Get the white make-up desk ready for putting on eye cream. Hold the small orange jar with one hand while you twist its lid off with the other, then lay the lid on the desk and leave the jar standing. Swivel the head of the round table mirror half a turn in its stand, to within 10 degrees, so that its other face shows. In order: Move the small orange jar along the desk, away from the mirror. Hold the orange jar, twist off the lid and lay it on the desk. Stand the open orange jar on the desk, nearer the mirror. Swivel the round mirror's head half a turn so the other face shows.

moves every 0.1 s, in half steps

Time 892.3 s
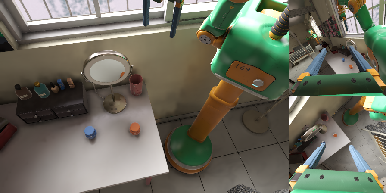C558 R512594366500600500583499444080e558555364 L588586307407507537537527589080e647633286

R502500502 L500500502
R496514504 L488510503501498494500
R490534505498502496500 L468524501501498486500
R482558504497502494500 L444540501504496478500
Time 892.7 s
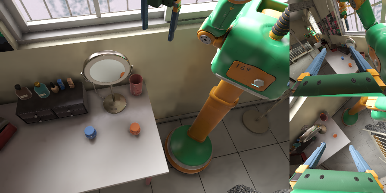C558 R510599366502600499582497443080e557556363 L583590306408513536538524589080e647632286

R471578506497502494500 L424556502507494470500
R467588507497504492500e468506493 L414564501505492464500
R467590507497504492500e458506498 L411566503505492462500
R469590507497502492500e452512496 L413566503505490464500
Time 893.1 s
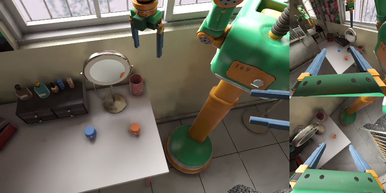C558 R503618367509600496580490441080e550557361 L564603306412535532538509592080e642628283

R471588506497502492497e446516495 L415568503505490466500
R470588501497504494500e442522495 L417572503505492470500
R470588493496506498497e445526491 L423574506506492476500
R471588482500506500500e451532484 L427576508505492484500
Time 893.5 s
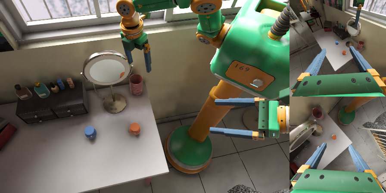C558 R497638366514599493578485439076e538562360 L546619306419551530533497594080e629627282

R472584470502506504500 L431580510503492492500
R476572452503508510500 L435584515502494500500
R481554434507510517500 L440586517501494506500
R490534431508508519500 L444586517501494512500
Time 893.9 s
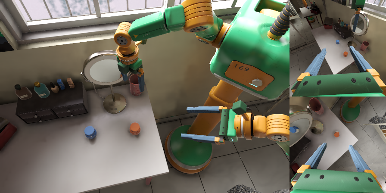C558 R491653355507600498574493433076e533570352 L531638309418550528530496595080e622636288

R495520439506506519500 L446586518501496514500
R497510460503504512500 L446586520501496516500
R500502482 L446586522499496516500
L450580520499496514500
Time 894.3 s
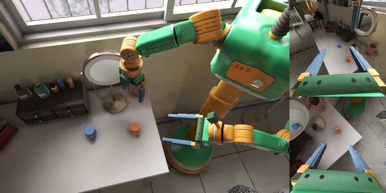C558 R491655348500600501573500431076e538573346 L519656313413541526528499596080e620647298

L460564517499496510500
L477540508499496506500
L494516501
R506498499
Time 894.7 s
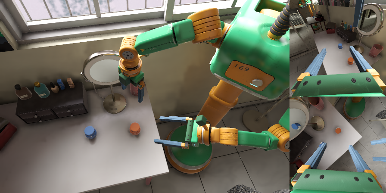C558 R490655348500600500573500432076e538573346 L514664314411538525527500596080e618650303

hold
hold
hold
hold
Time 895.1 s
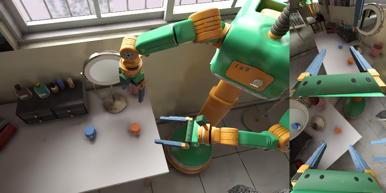C558 R491655348500600500573500432076e538573346 L514664314411538524527500596080e618650303

R506498502 L504500502
R506498502 L506498502
hold
hold
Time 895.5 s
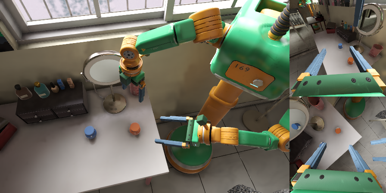C558 R491654348500600500573500432076e538573346 L514663314411538524527500596080e618650303

hold
L502500502
R504504500 L502504502e498508504
R504514500e498512504 L504512500e498516504
R504522500e498520504 L504522500e500522500
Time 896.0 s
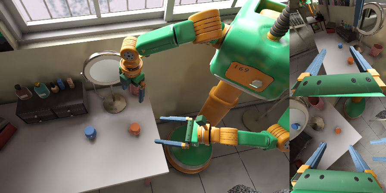C558 R491656348500600500573500432076e538574346 L514665315411538525527500596080e618652303

R504530500e498530500 L504530500e498530498
R504536500e500540498 L504536500e498536500
R502544500e498544498 L504544500e500540500
R502550502e496546498 L502550500e500542500
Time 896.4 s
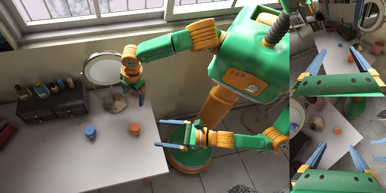C558 R491664348500600500573500432076e538582346 L514673314411538525527500596080e618659303

R504548502e498546498 L502548500e498542500
R504544500e500544498 L504544502e498542500
R504540500e500542498 L504540502e498540500
R504538502e500542500 L504538500e498540500
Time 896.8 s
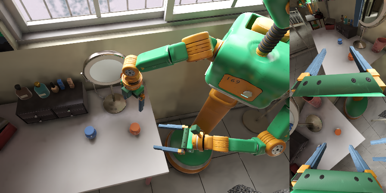C558 R491674348500600500573500432076e537591346 L514683315411538525527500596080e619668304

R504538502e500542500 L502538500e498540498
R502540500e498544500 L502542502e498540498
R502540500e500542500 L504540500e498540500
R504542500e500544498 L504540500e500542500
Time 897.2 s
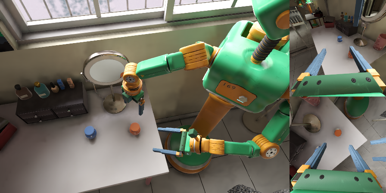C558 R491683348500600500573500432076e537600346 L514692314411538524527500596080e618677304

R504540500e500544498 L504540500e498540500
R504536500e500542500 L502538500e498538498
R502540500e498542500 L502540500e498540500
R502540502e498544500 L504540502e498540500
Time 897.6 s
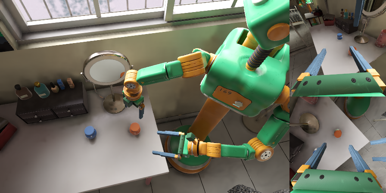C558 R491692348500600500573500432076e537609346 L514701314411538524527500596080e618686304

R502542502e498544498 L504540502e500540500
R504540500e500542498 L502540500e498540500
R504540500e500542500 L502540500e498540500
R504540500e500542500 L504540500e498540498
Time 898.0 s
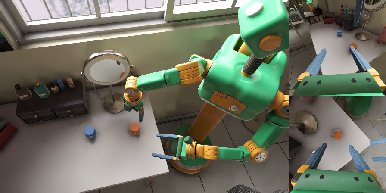C558 R491701348500600500573500432076e537618346 L514710314411538525527500596080e618695304

R502540500e500542500 L504540500e500540498
R502540500e500544500 L502540500e498540500
R502540500e500542498 L502540502e498540500
R504540502e500542498 L502540502e498540500
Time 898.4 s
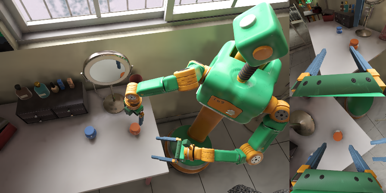C558 R491710348500600500573500432076e537627346 L514719314411538525527500596080e618704304

R504538502e500542500 L504538500e498540498
R502538500e500542500 L504538500e498540498
R502540500e500542500 L502540500e498540500
R502536500e500540500 L502536500e498540500
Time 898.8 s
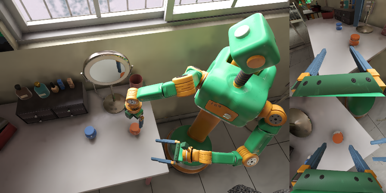C558 R491719348500600500573500432076e537636346 L514728314411538524527500596080e618713304

R502528500e504538500 L502528500e498538498
R502520500e504528500 L504520502e498528498
R504510500e500514500 L504510502e498514498
hold
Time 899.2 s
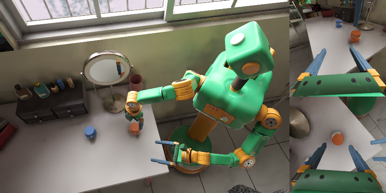C558 R491723348500600500573500432076e538641346 L515732315411538524527500596080e618719303

L502500500
hold
hold
R502514502
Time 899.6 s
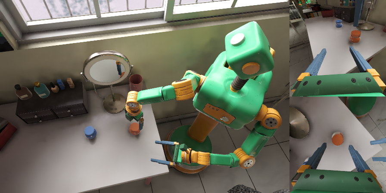C558 R491724348500600500573500432076e538641346 L514732314411538524527500596080e618719303

R502530502500500502496
R502544502
R504550502
R504544502
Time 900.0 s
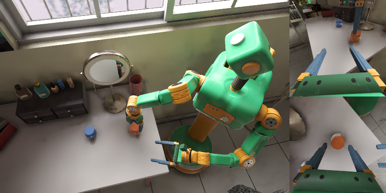C558 R491733349500600500573500431072e535645345 L514733314411538524527500596080e618719303

R502534500
R502524500
R502516500
R504508500500500500497
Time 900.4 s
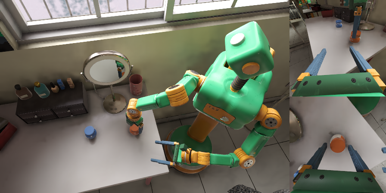C558 R491738349500600500573500431072e533648344 L514733314411538524527500596080e618719303

R504502500500500500497
hold
R502500500500500502495
hold
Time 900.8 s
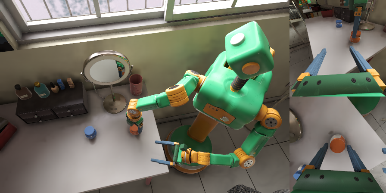C558 R491739349499600500573501431064e533648344 L514733314411538524527500596080e618719303

R502500500500500500474
hold
hold
hold
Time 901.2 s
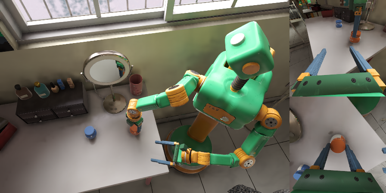C558 R491739349500600500573500431049e533648344 L514733314411538524527500596080e618719303

hold
hold
R504488496
R507478489
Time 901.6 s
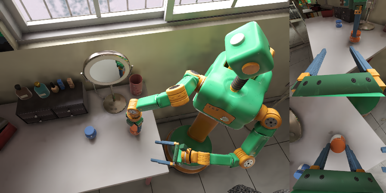C558 R491737348500600500573500431049e534648344 L514733315411538524527500596080e618719303

R515474465
R521478442
R525486424
R527496416
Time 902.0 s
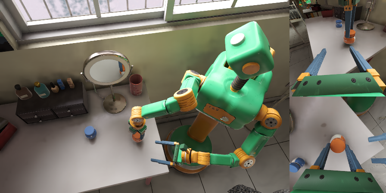C558 R496733335499600501573501431049e541648340 L515733314411538524526500596080e618719303

R529502414
R529504416
R524516436
R516526457
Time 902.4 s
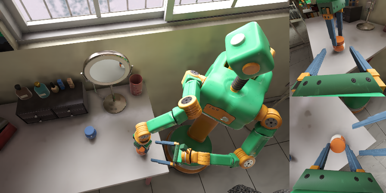C558 R501736319500600501573501431049e545654335 L515733314411538524527500596080e618719303

R508522479
R503514492
hold
hold
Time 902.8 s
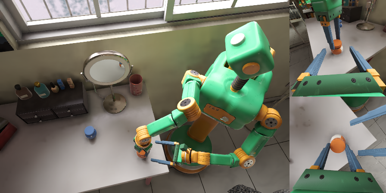C558 R501739318500600500573500431049e545657334 L515733315411538524527500596080e618719303

hold
L490516503
L475534506
R502500502 L461550511502502502500
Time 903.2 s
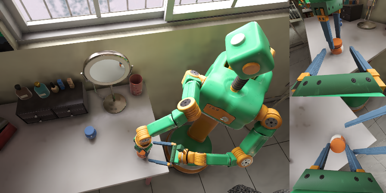C558 R501739317500600500573500431049e545657334 L511737315411537525527500596080e616719304

L451556512
L449546514
L455528514
L465514511
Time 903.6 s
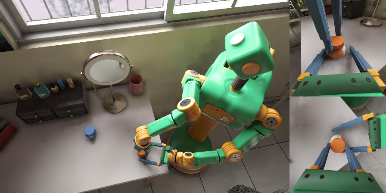C558 R501739318500600500573500431049e545657334 L500746318411536526528499596080e605716310

L475508508
L488502505
hold
hold
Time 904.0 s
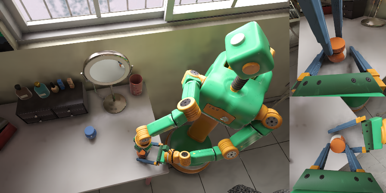C558 R501739318500600500573500431049e545657334 L497747319411537526528500596080e600714312

L502500500500500500494
hold
hold
hold
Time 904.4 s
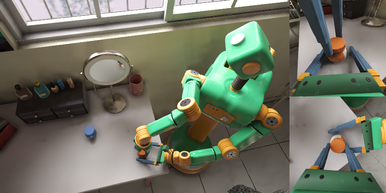C558 R501739318500600500573500431049e545657334 L497747319411537526528500596080e600713312

hold
hold
L502500502500500498471
hold
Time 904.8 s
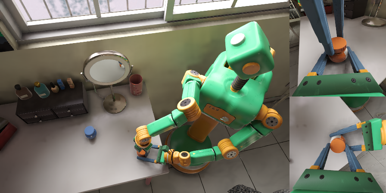C558 R501739318500600501573500431049e545657334 L497747318411537525527500596058e600713312

hold
R502500498498500502500
hold
hold
